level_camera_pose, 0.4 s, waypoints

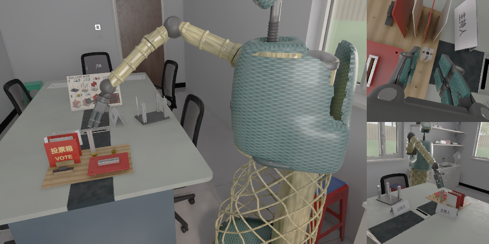R -526 589 1315, -46 88 -12, -24 0 97, 41. Base. Camera 780, -1 41 91, 100 3 0
R368647579454588488476500597041 B500500500

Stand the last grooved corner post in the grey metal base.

R361661576454588488475500597041
